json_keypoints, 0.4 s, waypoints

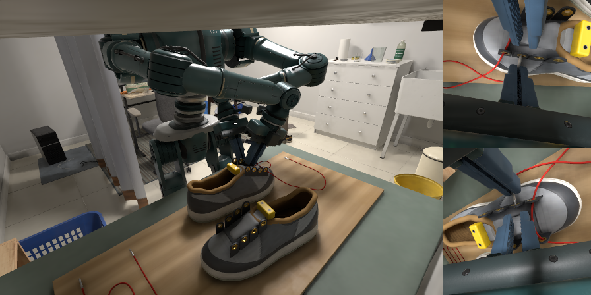R 371 20 107, -22 -36 -90, 7 92 -39, 12. L 321 18 94, 53 -4 -85, 0 -100 5, 3. Base. Camera 832 -354 447, -77 46 -45, 53 85 -6
{"right": {"points": [397.3, 63.6, 216.0, 369.8, 5.2, 113.6, 372.0, 34.6, 101.2]}, "left": {"points": [257.4, 23.1, 196.1, 320.8, 6.7, 94.9, 320.7, 29.3, 93.7]}, "base": [0.0, 0.0, 0.000]}

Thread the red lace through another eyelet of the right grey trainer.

{"right": {"points": [394.8, 64.4, 210.8, 367.6, 5.2, 108.7, 370.2, 34.5, 96.1]}, "left": {"points": [270.8, 24.0, 199.0, 333.2, 7.7, 97.3, 333.4, 27.7, 96.2]}, "base": [-0.6, -0.3, 0.000]}
